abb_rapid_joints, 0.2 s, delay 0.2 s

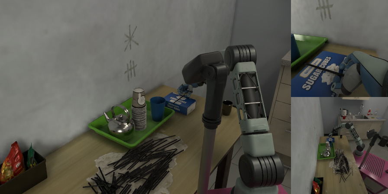R joints 0 38 -3 90 61 67 -67, 916 76 53, -45 45 -77, 71 70 0, 12, tips 14 22 91, 14 57 91, 5 37 63, -8 34 56, -18 32 50. Camera -521 488 852, 87 -12 -48, -13 -99 0
MoveAbsJ [-0.4,37.9,-3.1,90.1,61.3,66.8,-66.7], vmax, fine, tool0;
g_MoveTo 12.3;
Set_thumb [14.5,22.1,90.6];
Set_index [14.2,57.2,91.3];
Set_middle [5.3,36.8,62.7];
Set_ring [-8.3,33.7,55.8];
Set_little [-17.5,32.5,50.0];

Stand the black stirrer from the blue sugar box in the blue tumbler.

MoveAbsJ [-0.4,37.9,-3.0,90.3,61.4,66.6,-66.8], vmax, fine, tool0;
g_MoveTo 3.7;
Set_thumb [14.5,27.0,90.6];
Set_index [15.5,49.2,91.6];
Set_middle [5.2,36.9,62.7];
Set_ring [-8.4,34.5,55.7];
Set_little [-17.3,32.5,50.0];
